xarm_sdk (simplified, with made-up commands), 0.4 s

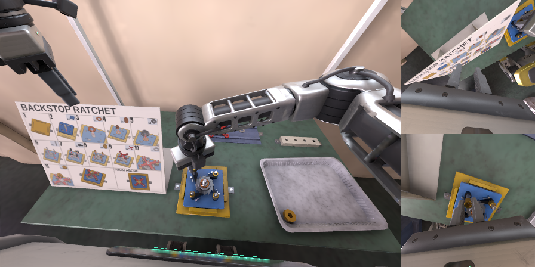R 312 39 90, 1 0 -100, 52 -86 1, 17. L 345 304 331, 0 0 -100, -73 -68 0, 30. Base. Head 4 50. Camera 117 5 499, 64 4 -77, 7 -100 0
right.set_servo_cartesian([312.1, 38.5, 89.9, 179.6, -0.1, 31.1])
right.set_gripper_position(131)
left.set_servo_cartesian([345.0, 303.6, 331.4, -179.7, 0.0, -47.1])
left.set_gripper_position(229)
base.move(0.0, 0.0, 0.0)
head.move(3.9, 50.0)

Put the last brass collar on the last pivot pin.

right.set_servo_cartesian([311.5, 38.4, 81.3, 179.8, 0.3, 31.0])
right.set_gripper_position(0)
left.set_servo_cartesian([345.1, 303.5, 331.5, -179.7, 0.0, -47.1])
head.move(3.7, 50.0)
